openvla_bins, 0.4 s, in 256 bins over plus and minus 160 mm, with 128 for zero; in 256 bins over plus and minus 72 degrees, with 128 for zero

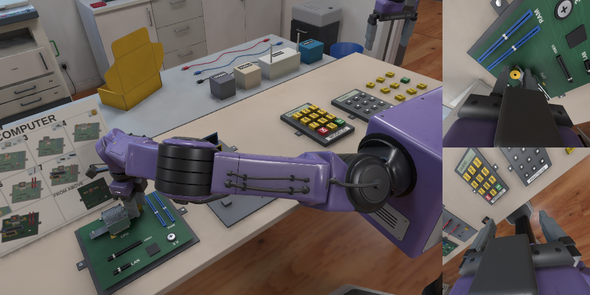R 484 -306 964, 8 78 62, 99 -12 2, 94. L -232 163 911, 8 78 62, -26 62 -74, 32. Base. Camera 718, -8 -78 -62

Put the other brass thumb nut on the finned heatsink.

128 128 128 128 128 128 255 128 122 123 128 128 128 87 128 128 128
